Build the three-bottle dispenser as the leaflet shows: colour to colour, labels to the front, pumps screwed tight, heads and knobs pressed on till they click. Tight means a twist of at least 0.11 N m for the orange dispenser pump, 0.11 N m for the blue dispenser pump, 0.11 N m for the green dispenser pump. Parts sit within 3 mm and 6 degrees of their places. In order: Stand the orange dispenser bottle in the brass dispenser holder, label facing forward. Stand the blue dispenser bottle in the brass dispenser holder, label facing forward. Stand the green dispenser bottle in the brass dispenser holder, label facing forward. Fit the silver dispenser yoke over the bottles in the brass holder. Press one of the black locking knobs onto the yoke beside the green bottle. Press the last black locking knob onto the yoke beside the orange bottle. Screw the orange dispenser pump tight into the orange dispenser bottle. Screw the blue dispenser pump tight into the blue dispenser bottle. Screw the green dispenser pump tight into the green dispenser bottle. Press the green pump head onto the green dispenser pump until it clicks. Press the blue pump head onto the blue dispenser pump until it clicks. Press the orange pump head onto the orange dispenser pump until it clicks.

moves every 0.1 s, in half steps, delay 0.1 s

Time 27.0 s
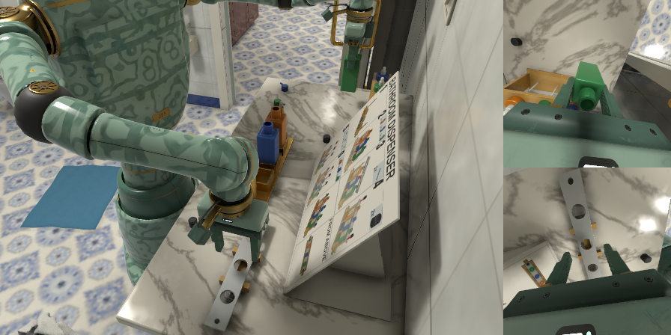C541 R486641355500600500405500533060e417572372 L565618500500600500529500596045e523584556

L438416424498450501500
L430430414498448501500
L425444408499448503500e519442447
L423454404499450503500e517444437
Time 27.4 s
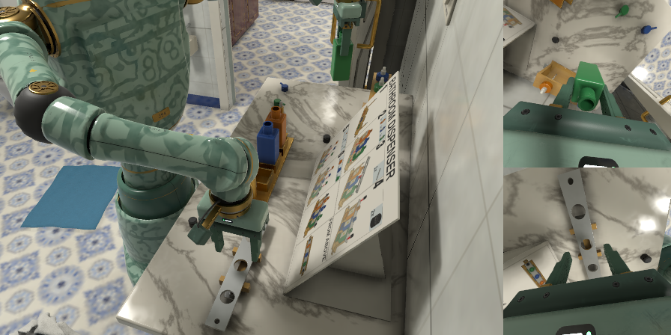C541 R486641355500600500405500533060e417572372 L550603483500600500492500600045e528571547

L420462401498450501500
L420470401498450501500
L417474400498450501500
L416480398498450501500
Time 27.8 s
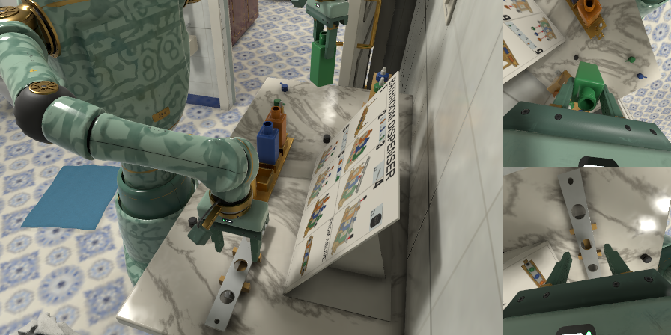C541 R486641355500600500405500533060e417572372 L533596462500600500456500590045e530561531

L416484398498450501500
L418488398498450501500
L418494396498448501500e476470400
L416502398497450499500e469482400
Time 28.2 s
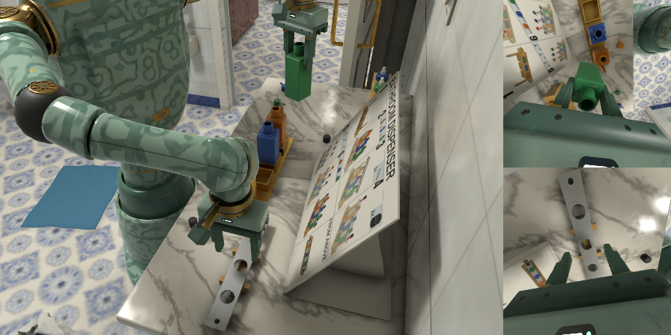C541 R486641355500600500405500533060e417572372 L516594440500600500426500567045e526553510

L416512398497450499500e462492399
L417524400498452501500e455502397
L430546416498462501500
L451576440497476499500
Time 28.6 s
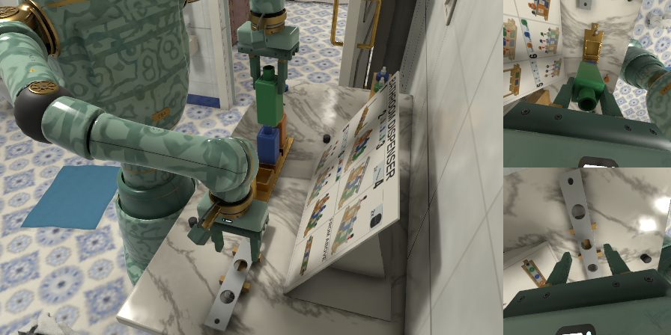C541 R486641355500600500405500533060e417572372 L498601418500600501407500536045e517552489

L473596466498488501500
L488606488498494501500
L497592497
L498566501
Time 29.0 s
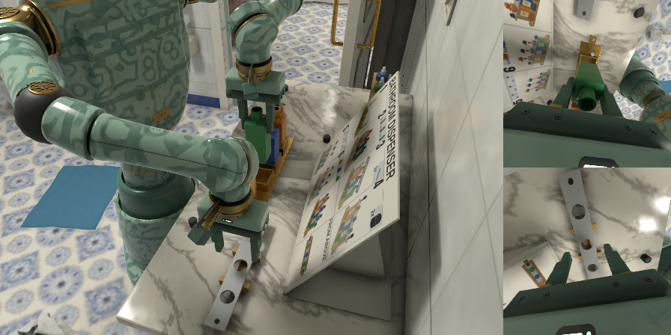C541 R486641355500600500405500533060e417572372 L496620415500600500405500532045e516565485

L500534500
hold
L499502503
hold
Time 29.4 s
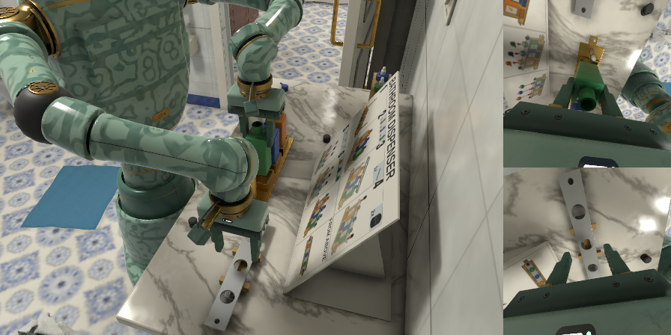C541 R486641355500600500405500533060e417572372 L496625415500600500405500532045e516568485

hold
L500498500
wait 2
L500512500
L500526500500502500500
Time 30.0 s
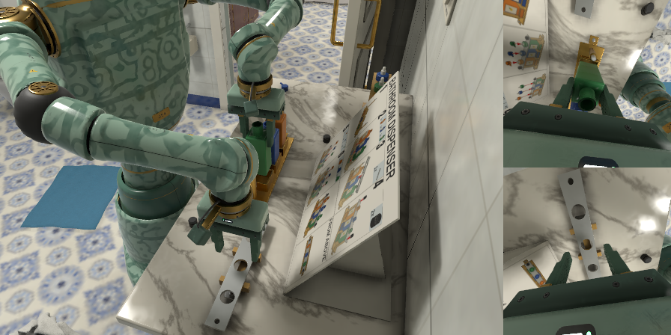C541 R486641355500600500405500533060e417572372 L496626415500600500406500533045e516569485

L500540500
L500546500
L499540503
L501526502
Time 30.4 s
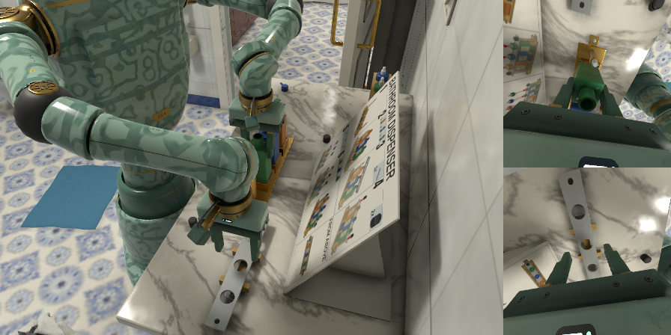C541 R486641355500600500405500533060e417572372 L496635415500600500406500533045e516575485

L500512500
hold
L500500500
hold
hold
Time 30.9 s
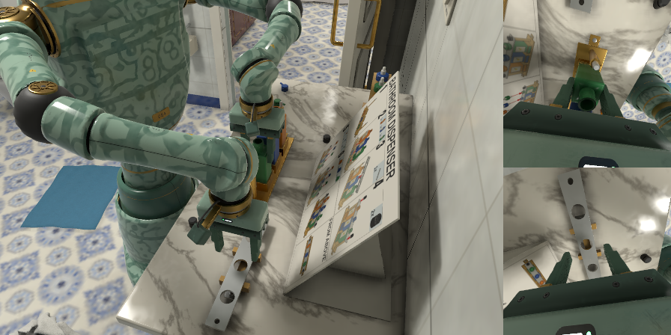C541 R486641355500600500405500533060e417572372 L496636415500600500406500533045e516576485

L500500500499500498510
L500500500499500498508
hold
hold
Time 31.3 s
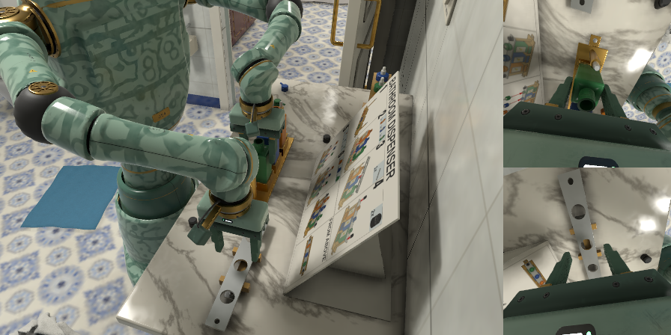C541 R486641355500600500405500533060e417572372 L496636415500600500406500533053e516576485

R499508503 L500484500
R502528504 L500456500
R502542504 L502424506500498500500
R502544504 L509400511
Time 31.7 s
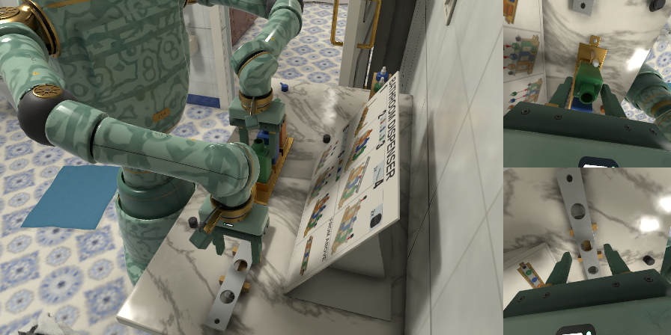C541 R487648355500600500405500533060e418575373 L497625415501600500405501533053e516570485

R501538502 L529400529500492500500
R501532502 L555414555501482502500
R501520502 L577442576501476502500
L590462586500476500500
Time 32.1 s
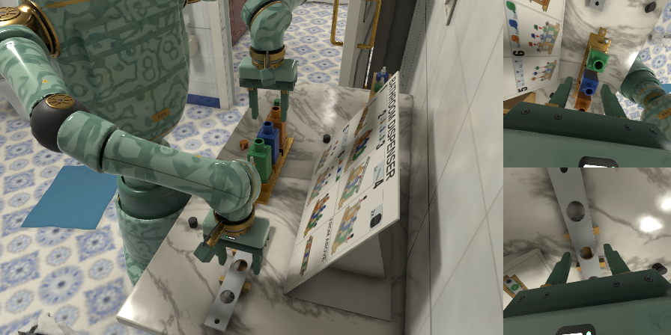C541 R487654355500600501405500533060e419579375 L507610425500600499402500522053e522558497

L592474590500476500500
L592482592503474501500
L594490591503474501500
L594496591502474499500
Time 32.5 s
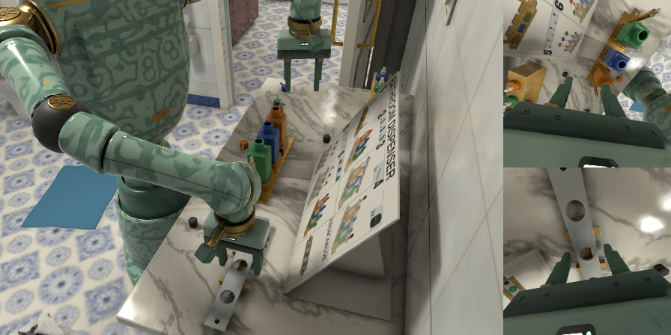C541 R487654355500600500406500533060e419580374 L527606444500600499400500504053e528556517

L595500593500474500500e509512585
L592506592500474500500e506520576
L584522582502478499500
R498500501 L569538567502484499500
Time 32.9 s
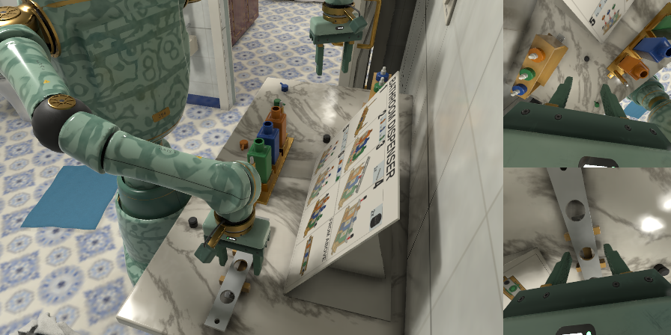C541 R487654356500600500406500533060e419580374 L547607463500600499401500486053e530560533

L544542544502490499500
L519534520
L504522505
hold
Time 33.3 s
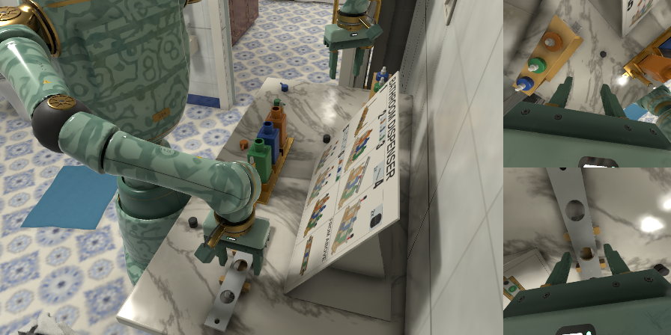C541 R487654355500600500406500533060e419580374 L553615469500600500402500481053e530564537

hold
hold
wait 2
R500498500500500500460
R500498500500500500460
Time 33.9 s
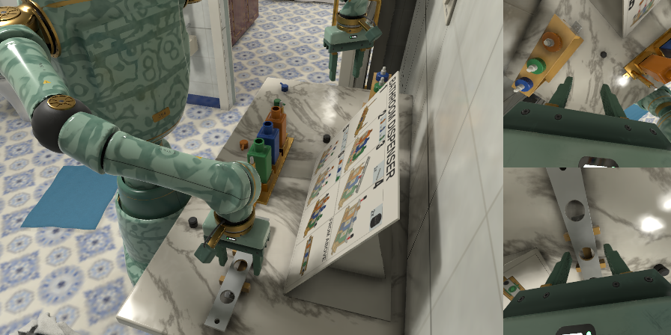C541 R487654355500600500406500533058e419580374 L553615469500600500402500481053e530564537

R498498501500500500460
R498500501500500500490
R500484500500500500490
R500458500500500500490
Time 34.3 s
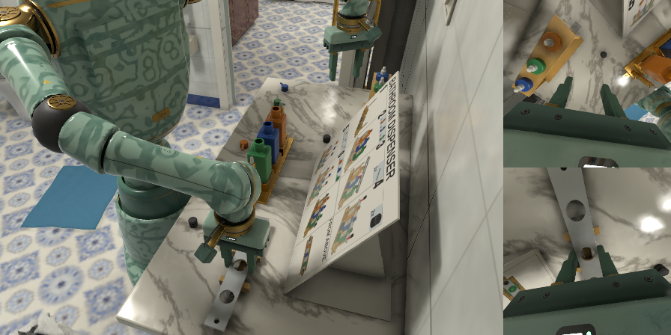C541 R487654356500600500406500533037e419579374 L553615469500600500402500481053e530564537

R499426503
R498396512
R502384530499500498500
R505392554498500496500
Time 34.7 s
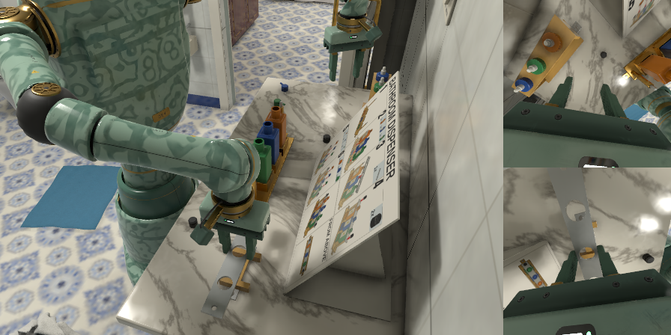C541 R487633358501600500405501533037e416567371 L553615468500600500402500481053e530564537

R507408579498500496500
R509424600500500496500
R509442611500500496500
R510452617500500496500
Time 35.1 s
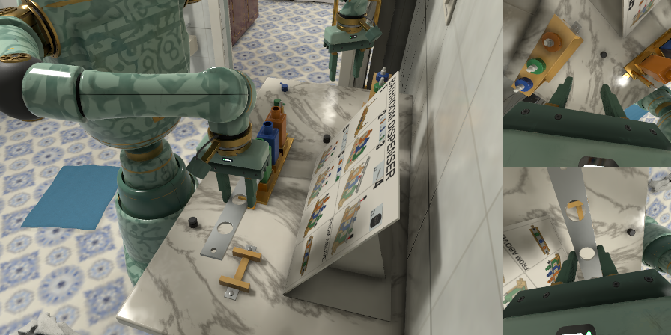C541 R489617377505600498406505533037e414557371 L553615469500600500402500481053e530564537

R511462621498500496500
R512472623498500496500
R513478625500500496500e538498528
R512484627500498496500
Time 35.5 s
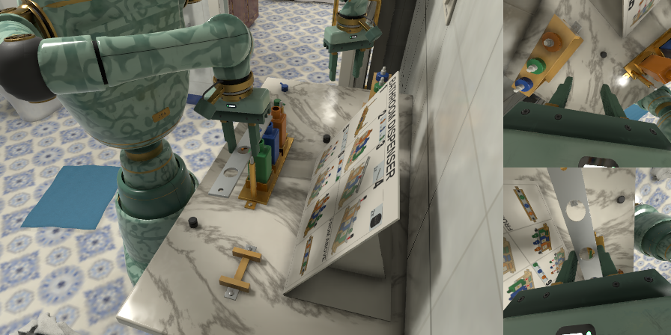C541 R491610404507600497406508533037e421554376 L553615469500600500402500481053e530564537

R511492625500498494500
R511500625
R509516609500500496500
R506536582
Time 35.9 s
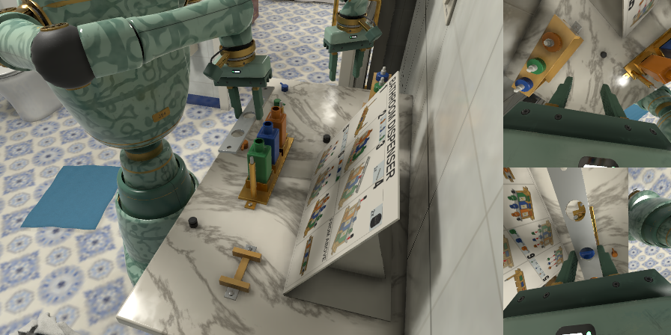C541 R493610427510599496406511532037e431555385 L553615469500600500402500481053e530564537

R504540546
R501532519
R499518503
R498506501
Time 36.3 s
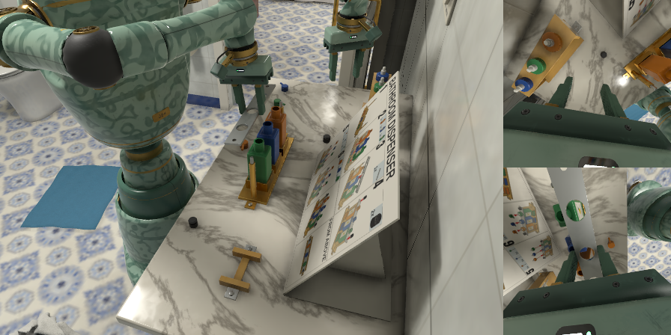C541 R494618436511599496406512533037e434559388 L553615468500600500402500481053e530564537

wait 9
R498498501
hold
hold
R515502494
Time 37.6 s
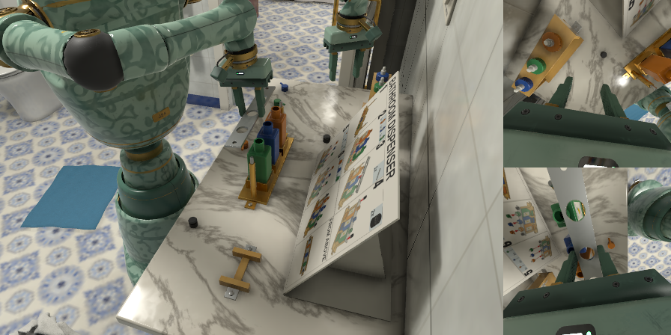C541 R494618436511599496406512532037e434559388 L553615469500600500402500481053e530564537

R530508490
R535512490
R531514491
R521512493
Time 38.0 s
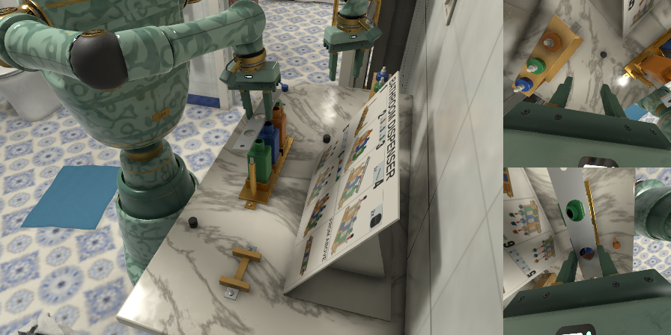C541 R500620434511599497406511533037e437561391 L553615469500600500402500481053e530564537

R511512495
R506514498
R502516499
R500518500
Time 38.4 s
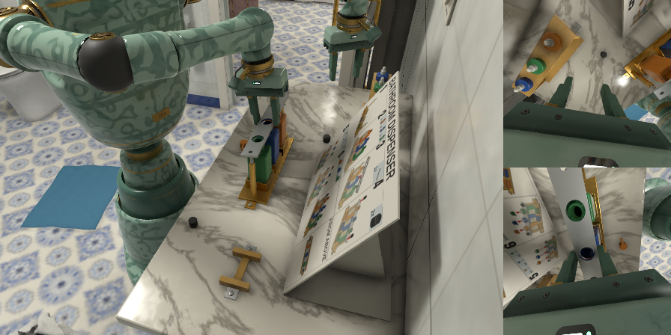C541 R503623433511599497406512532037e438563392 L553615469500600500402500481053e530564537

R498518501499498503500
R498516501500500506500
R500516500505500511500
R499514498506500515500
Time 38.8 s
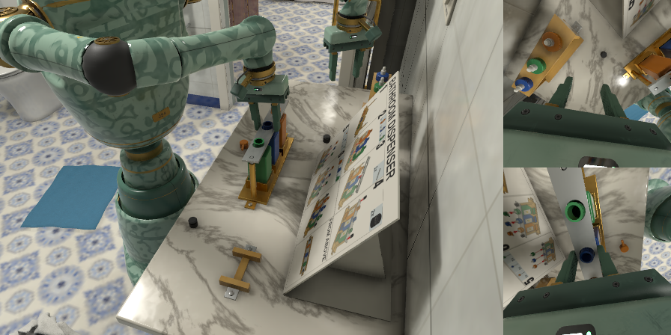C541 R503628433508600497406508532037e439565394 L553615469500600500402500481053e530564537

R497508499504500514500
R497504499501500508500
hold
hold
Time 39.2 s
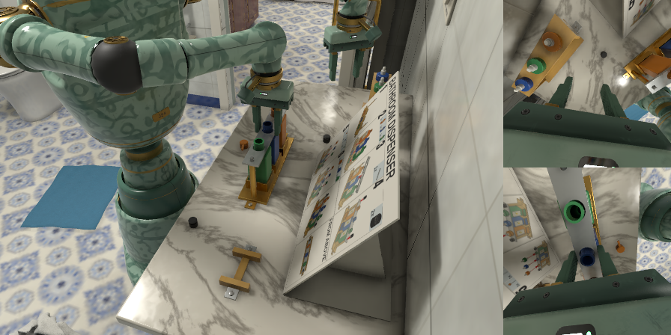C541 R503629433500600500405499532037e440566396 L553615469500600500402500481053e530564537

hold
hold
R500498500500500500500
hold
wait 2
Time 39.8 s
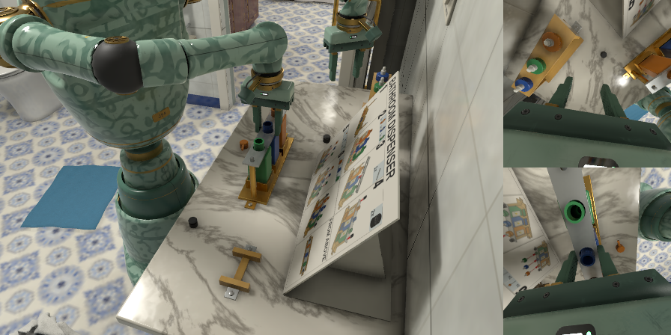C541 R503629433499600500405499533037e440566396 L553615469500600500402500481053e530564537

R498500501500500500513
hold
hold
hold
R498490501
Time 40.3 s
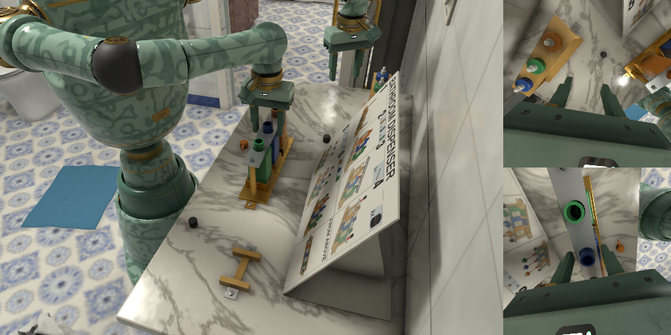C541 R503629433499600501405499533050e440566396 L553615469500600500402500481053e530564537

R498468501
R493448494500496500500
R484438483500490500500
R466444464500480500500
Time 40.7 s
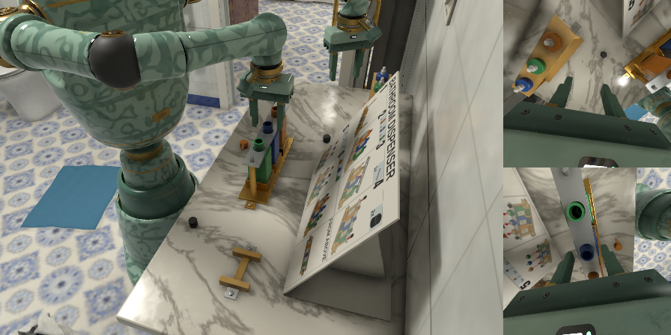C541 R501620431500600500404499529050e439559394 L553615469500600500402500481053e530564537

R442466440500460500500
R424490421500446500500
R416504414499440503500
R416516414499438503500
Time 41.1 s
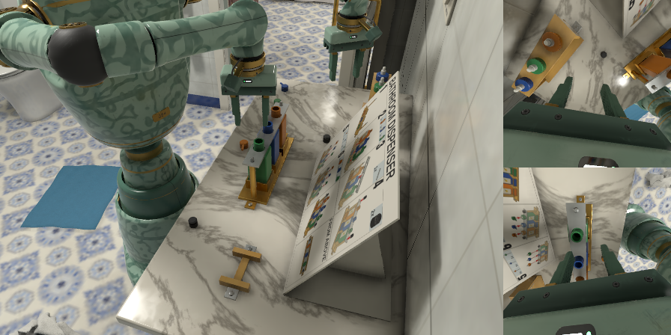C541 R487616416500600500400500494050e424554379 L553615468500600500402500481053e530564537

R417524415501436502500
R418534417501436502500e412512444
R421544420499436503500e413518452
R425558425499436503500
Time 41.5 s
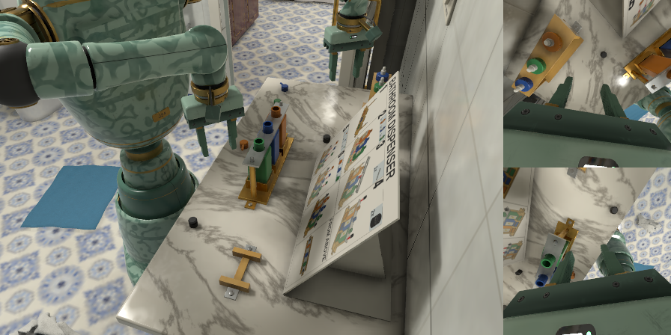C541 R470623398501600500414501448050e405556366 L553615469500600500402500481053e530564537

R436572434499438503500
R448582448501444502500
R467582468500460500500
R483566485498478501500
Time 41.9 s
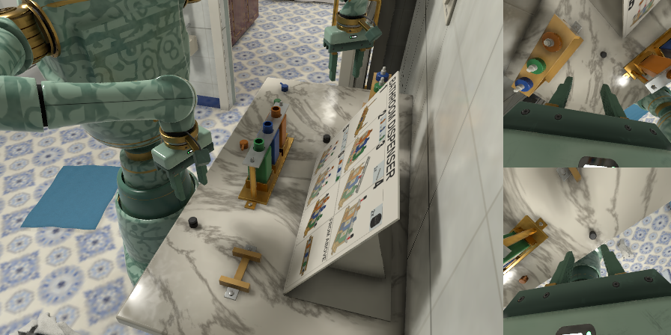C541 R460637387500600501439501421050e394563362 L553615468500600500402500481053e530564537

R494542496
R500522500500498500500
hold
hold
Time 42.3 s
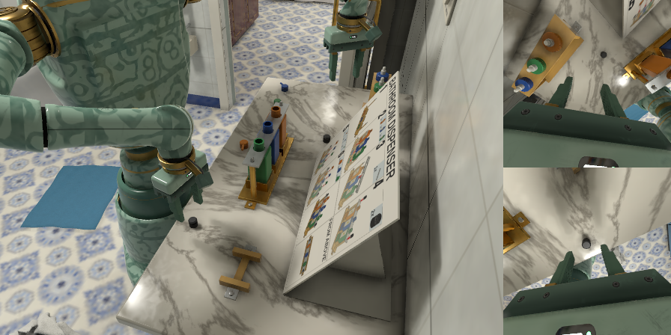C541 R459646386500600500444500417050e394566362 L553615469500600500402500481053e530564537

R498498501
hold
hold
R502522499500500500492
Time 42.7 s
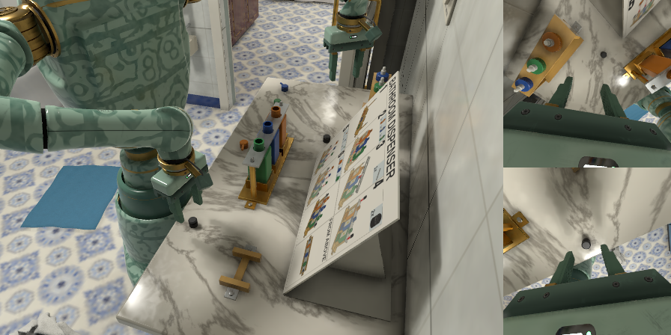C541 R459646386500600500444500417050e394566362 L553615469500600500402500481053e530564537

R504542500
R503546501
R500536500
R498524501
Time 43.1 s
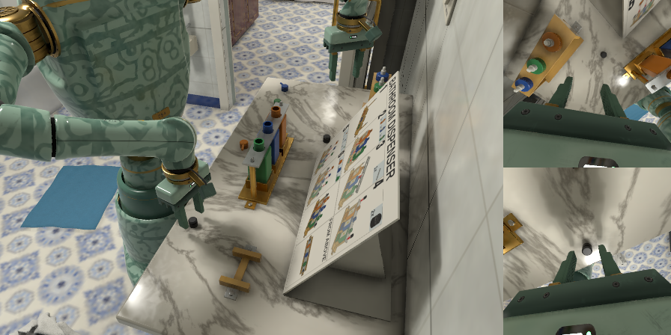C541 R459654386500600500444500417042e396571362 L553615468500600500402500481053e530564537

R498514501
hold
hold
R500498500
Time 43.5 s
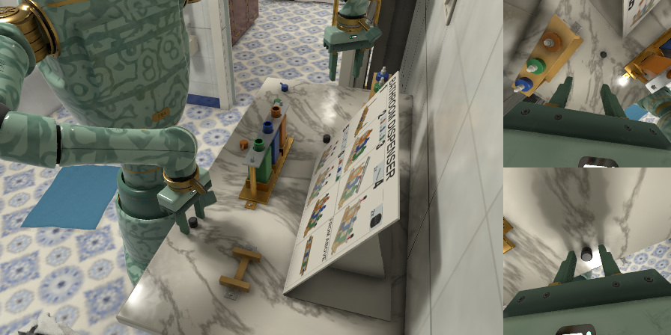C541 R459657386500600500444500417042e396572362 L553615469500600500402500481053e530564537

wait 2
R500498500500500500460
R500498500500500500460
R498500501500500500463
R498500501
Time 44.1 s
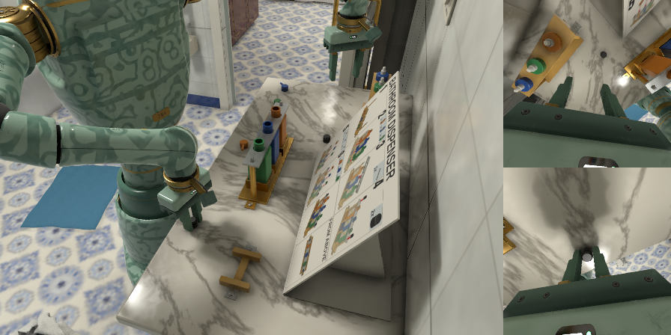C541 R459657386500600500444500417019e397572362 L553615469500600500402500481053e530564537

R500486500
R501460502
R507430506
R515404511
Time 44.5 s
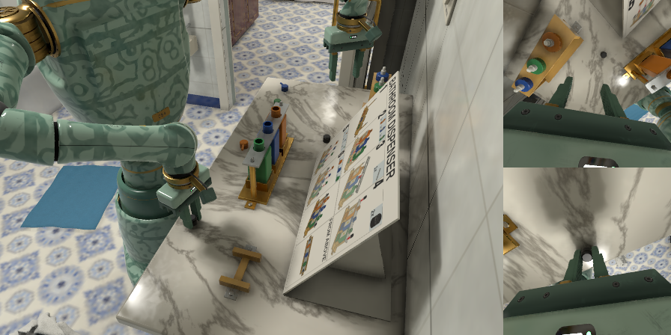C541 R460651386500600500444500417019e396568362 L553615468500600500402500481053e530564537

R529392518
R544394527
R560404536
R574418543500500500500
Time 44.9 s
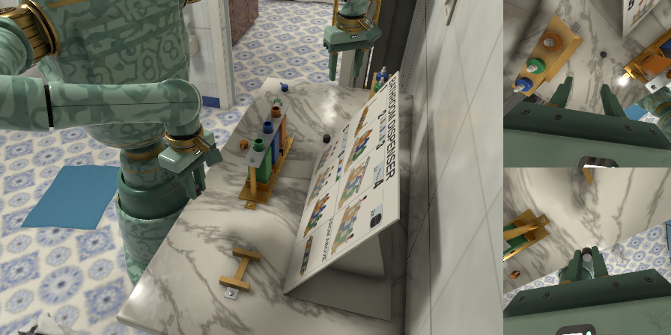C541 R467629390500600500444500417019e403556365 L553615469500600500402500481053e530564537

R585434549
R593452552
R585476549499500498500
R564504538
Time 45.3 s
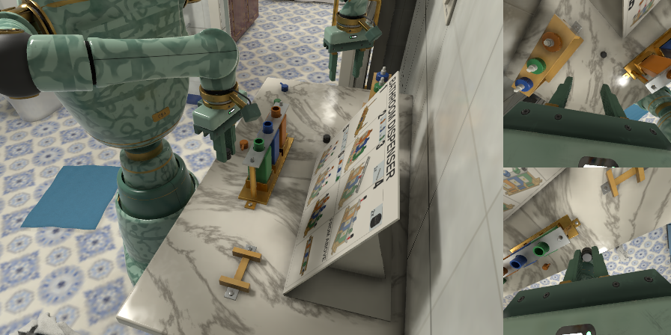C541 R486616401499600500444500417019e420551376 L553615469500600500402500481053e530564537

R538520523
R514522507
R502516499
hold
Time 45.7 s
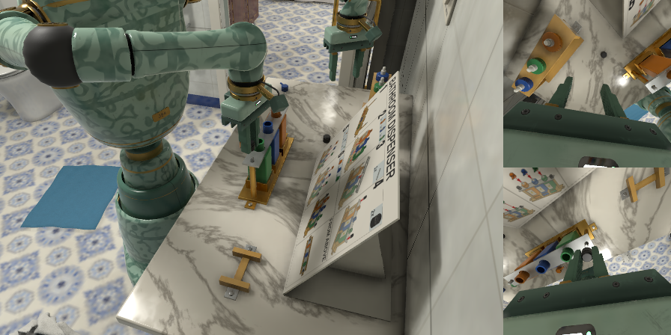C541 R493620405500600500444500417019e425554380 L553615468500600500402500481053e530564537

R498502501
hold
hold
hold
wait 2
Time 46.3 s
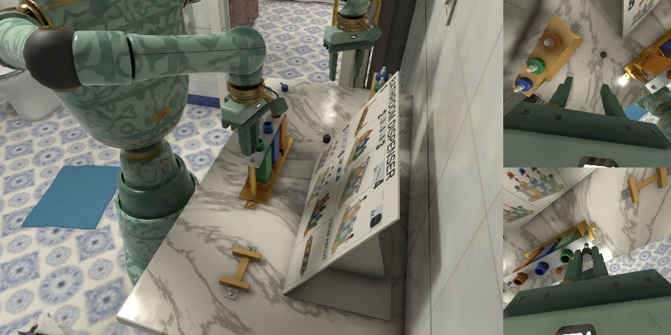C541 R493620405500600500444500417019e425554380 L553615469500600500402500481053e530564537

R499510503
R500518504
R501518502
R504510498
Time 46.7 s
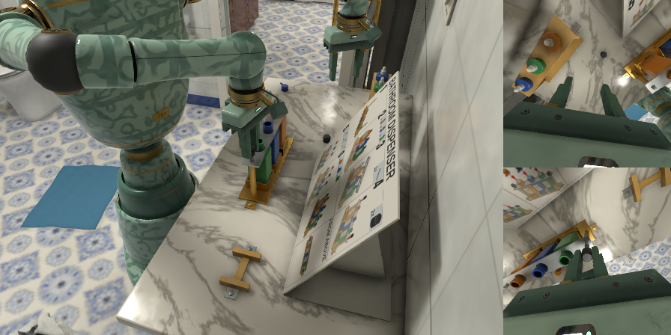C541 R493623406500600500444500417019e426556380 L553615469500600500402500481053e530564537

R503508497
R501508497
R500512500
R498516501
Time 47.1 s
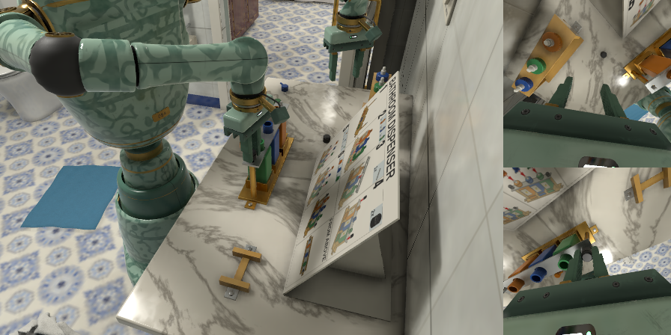C541 R493625405500600500444500417019e426557380 L553615469500600500402500481053e530564537

R498522501
R500518500
R500520500
R500516500
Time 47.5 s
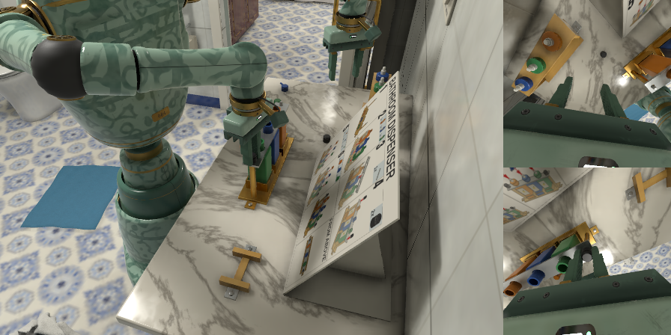C541 R493627405501600500444500417019e426558380 L553615469500600500402500481053e530564537

R500508500
R500500500
hold
R500498500
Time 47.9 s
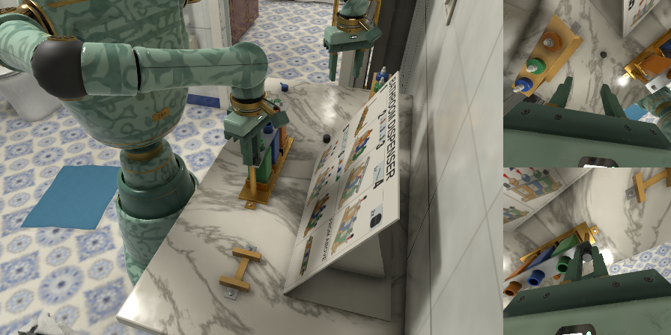C541 R493627405500600500444500417019e426558380 L553615469500600500402500481053e530564537

hold
hold
hold
R500498500500500500514 L500500500500500500489
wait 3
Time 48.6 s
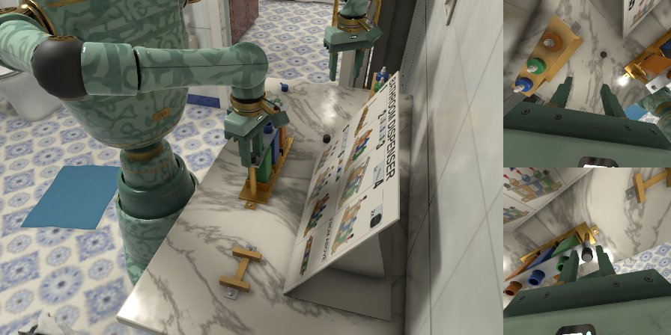C541 R493627405500600500444500417033e426558380 L553615468500600500402500481053e530564537

R498500501
hold
R498494501 L496502500
R498470501 L484516483
